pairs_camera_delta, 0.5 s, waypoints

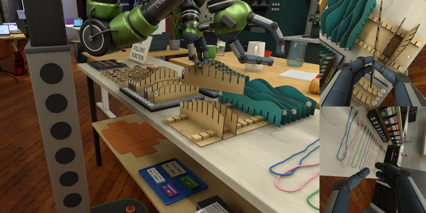R 245 -114 547, 75 66 -9, 53 -67 -51, 12, tips 0 -15 145, 12 14 147, -12 14 147. L 145 -151 890, 32 89 34, -53 46 -71, 0, tips 0 8 144, 12 -7 146, -12 -6 146. Base. Camera 381, -1 -93 -36

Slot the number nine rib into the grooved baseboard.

R: position x=+0 y=+0 z=+0 rotation rx=-0.1 ry=+0.0 rz=-0.1 grip=+1 thumb thumb_x=+0 thumb_y=+0 thumb_z=+0 index index_x=+0 index_y=+1 index_z=+0 middle middle_x=+0 middle_y=+1 middle_z=+0 | L: position x=-73 y=-40 z=+62 rotation rx=-0.6 ry=-38.6 rz=-16.6 thumb thumb_x=+0 thumb_y=-23 thumb_z=-13 index index_x=+0 index_y=+20 index_z=-11 middle middle_x=+0 middle_y=+21 middle_z=-11 | base forward=+0 left=+0 turn_left=+0.0
